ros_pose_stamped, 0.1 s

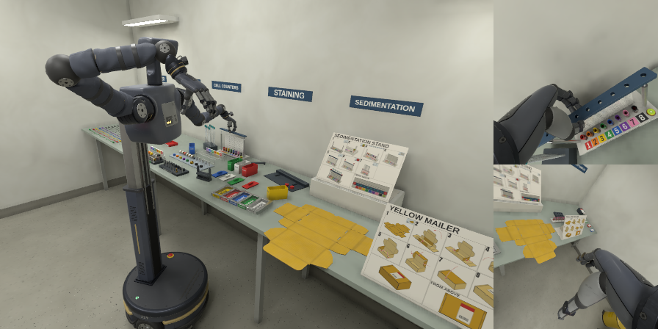R 425 -331 600, 0 0 -100, 100 0 0, 96, tips 15 -12 123, 21 106 124, 4 106 125, -13 107 122, -28 104 102. L 157 894 220, -1 1 -100, -47 -88 0, 21, tips 15 -29 124, 24 -65 125, 6 -65 125, -10 -43 55, -22 -42 51. Base. Camera 836 -1223 777, -23 90 -36, 97 26 2
right_pose: {position: {x: 0.4253, y: -0.3309, z: 0.5996}, orientation: {x: 0.707, y: 0.707, z: 0.000, w: 0.000}}
right_gripper: {position: 0.0960}
right_thumb: {thumb_x: 0.0149, thumb_y: -0.0121, thumb_z: 0.1231}
right_index: {index_x: 0.0211, index_y: 0.1057, index_z: 0.1242}
right_middle: {middle_x: 0.0040, middle_y: 0.1063, middle_z: 0.1253}
right_ring: {ring_x: -0.0125, ring_y: 0.1067, ring_z: 0.1216}
right_little: {little_x: -0.0281, little_y: 0.1044, little_z: 0.1022}
left_pose: {position: {x: 0.1568, y: 0.8939, z: 0.2200}, orientation: {x: -0.970, y: 0.245, z: 0.008, w: 0.003}}
left_gripper: {position: 0.0207}
left_thumb: {thumb_x: 0.0148, thumb_y: -0.0294, thumb_z: 0.1239}
left_index: {index_x: 0.0239, index_y: -0.0651, index_z: 0.1250}
left_middle: {middle_x: 0.0062, middle_y: -0.0652, middle_z: 0.1246}
left_ring: {ring_x: -0.0099, ring_y: -0.0430, ring_z: 0.0555}
left_little: {little_x: -0.0219, little_y: -0.0418, little_z: 0.0507}
base: {forward: 0.0000, left: 0.0000, turn_left: 0.000}

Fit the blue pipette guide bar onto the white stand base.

right_pose: {position: {x: 0.4253, y: -0.3313, z: 0.5996}, orientation: {x: 0.707, y: 0.707, z: 0.000, w: 0.000}}
right_thumb: {thumb_x: 0.0149, thumb_y: -0.0120, thumb_z: 0.1231}
left_pose: {position: {x: 0.1558, y: 0.8938, z: 0.2158}, orientation: {x: -0.970, y: 0.245, z: 0.008, w: 0.003}}
left_gripper: {position: 0.0060}
left_thumb: {thumb_x: 0.0169, thumb_y: -0.0487, thumb_z: 0.1172}
left_index: {index_x: 0.0225, index_y: -0.0553, index_z: 0.1220}
left_middle: {middle_x: 0.0054, middle_y: -0.0554, middle_z: 0.1208}
left_ring: {ring_x: -0.0100, ring_y: -0.0433, ring_z: 0.0553}
left_little: {little_x: -0.0215, little_y: -0.0418, little_z: 0.0507}
base: {forward: 0.0001, left: 0.0000, turn_left: 0.000}
